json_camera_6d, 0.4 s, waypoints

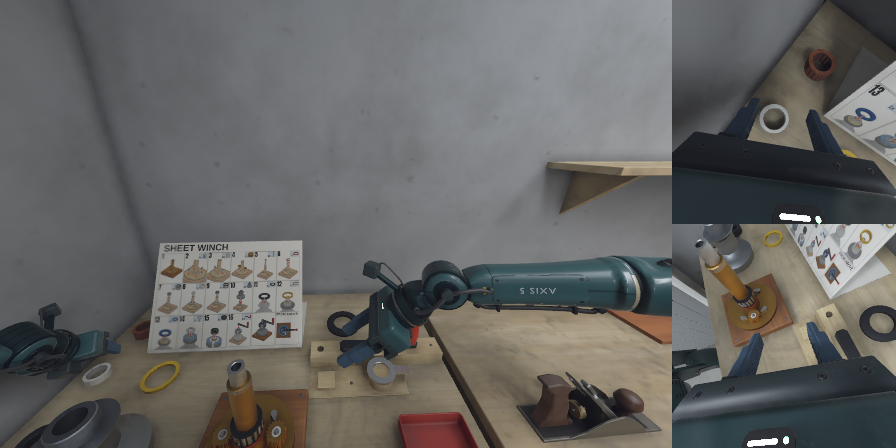R 22 224 422, -70 63 34, 16 -33 93, 62. L -580 316 539, -27 54 80, 90 -16 41, 66. Base. Head -18 19. Camera 541, 0 -94 -33
{"right": {"position": [0.022, 0.224, 0.422], "rotation": [-0.694, -0.708, -0.131, 0.158, -0.327, 0.932], "gripper": 0.062}, "left": {"position": [-0.580, 0.316, 0.539], "rotation": [-0.345, -0.827, 0.444, 0.900, -0.157, 0.408], "gripper": 0.066}, "base": [0.000, 0.000, 0.000], "head": [-0.306, 0.340]}

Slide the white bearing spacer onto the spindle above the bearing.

{"right": {"position": [0.022, 0.224, 0.422], "rotation": [-0.693, -0.708, -0.131, 0.158, -0.327, 0.932], "gripper": 0.062}, "left": {"position": [-0.586, 0.332, 0.542], "rotation": [-0.368, -0.829, 0.422, 0.881, -0.165, 0.443], "gripper": 0.066}, "base": [0.000, 0.000, 0.000], "head": [-0.306, 0.340]}
